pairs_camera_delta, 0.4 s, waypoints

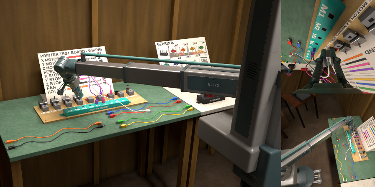R -335 5 1935, 23 63 74, -86 -23 46, 13. Base. Camera 1691, 4 -92 -40

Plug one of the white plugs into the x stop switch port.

position x=+29 y=-14 z=+81 rotation rx=+0.6 ry=-1.9 rz=-0.5 grip=-13 | base forward=+0 left=+0 turn_left=+0.0
